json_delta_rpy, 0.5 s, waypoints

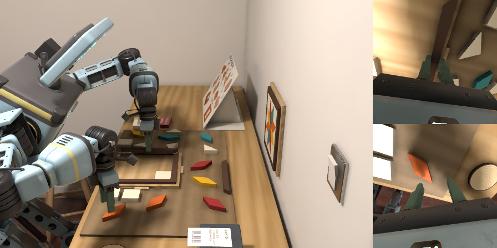R 369 -343 899, 0 0 -100, 47 -88 0, 52. L 462 83 878, 0 0 -100, 4 100 0, 18. Base. Camera 594 -1408 1600, 1 92 -39, 100 -1 -1

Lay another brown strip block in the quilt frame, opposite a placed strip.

{"left": {"position": {"x": -0.2, "y": -2.2, "z": -12.3}, "rotation": {"roll": -0.1, "pitch": 0.0, "yaw": 0.3}, "grip": 0.08}, "base": {"forward": 0.2, "left": 0.4, "turn_left": 0.0}}
